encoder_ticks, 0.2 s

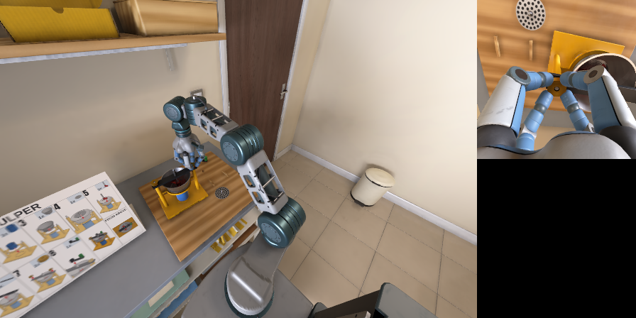R joints 81 -83 33 57 -31 90 -18, 532 -113 205, -1 0 -100, 63 77 0, 23, tips 0 -20 158, 21 0 157, 0 22 158, -21 0 157. Torso joints 581. Base. Camera 0 105 701, 54 -52 -66, -70 -72 0
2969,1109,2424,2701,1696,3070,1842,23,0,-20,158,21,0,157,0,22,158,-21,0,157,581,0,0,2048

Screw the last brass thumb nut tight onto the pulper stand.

3010,1047,2438,2677,1823,3078,2032,8,0,-11,154,9,0,152,0,8,151,-10,0,152,581,0,0,2048
